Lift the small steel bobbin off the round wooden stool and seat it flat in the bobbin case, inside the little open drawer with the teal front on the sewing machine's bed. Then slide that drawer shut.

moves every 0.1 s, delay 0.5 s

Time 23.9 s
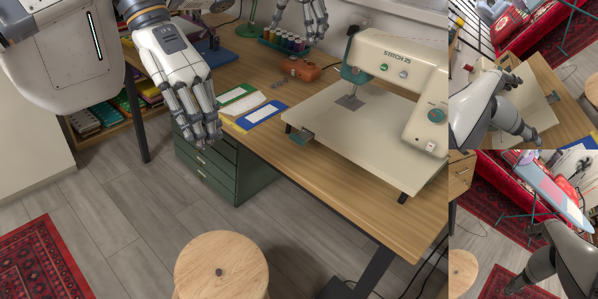C542 R487569351500600501567501425096t515488623i521606624m504606625r487607622l472604602e416537331 L541570437500600500434500575096t515512623i521394624m504394625r487393622l472396602e496567495

hold
Lm500502500
Li498500500m500519499r500511501l500502501
Li496500500m500544485r500542494l502524507
Li495500500m502554462r502563467l506554496
Lm502539457r503549448l507560468
Li498500500m502516470l505537455
Lr501503481l501510466
Lm500501494
Lm500500496r500500498l500498495
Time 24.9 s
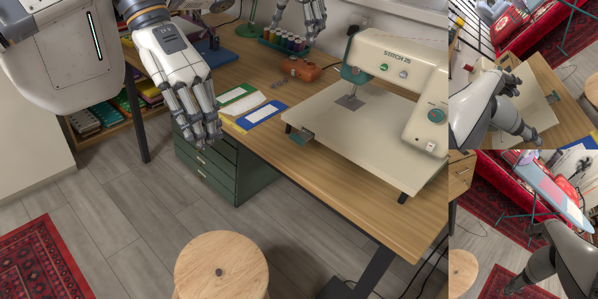C542 R487569351500600501567501425096t515488623i521606624m504606625r487607622l472604602e416537331 L541570437500600500434500575080t515512623i517394624m504440608r488439612l474425609e496567495

Lm500500497r500499496l501499497
Le502503497
Lr500500498
L500501500t500497501i500503501r500500499e503506495
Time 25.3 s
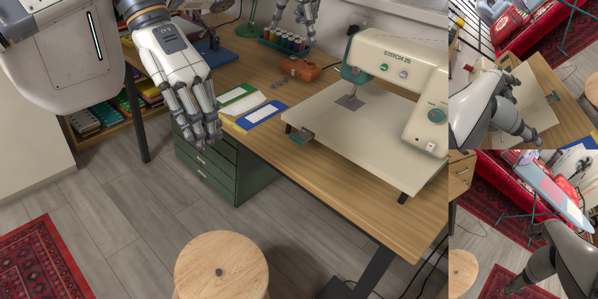C542 R487569351500600501567501425096t515488623i521606624m504606625r487607622l472604602e416537331 L541570437500600500434500575072t515512623i515395624m506456577r490460570l478462563e496567495

L496509494t500488502i500511502
L491518487t500489501i500511501
L487528480t500489500i500513497
L483537474t500492496i500511491
